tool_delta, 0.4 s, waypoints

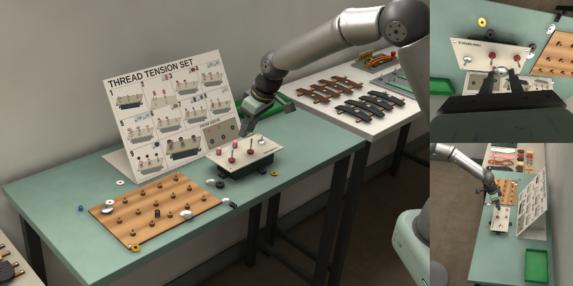R 120 695 1273, -25 95 17, -58 0 -82, 32. Base. Camera 1685, 2 50 86, 100 -4 0

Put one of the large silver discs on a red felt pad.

R508477516501501503496 B500500500
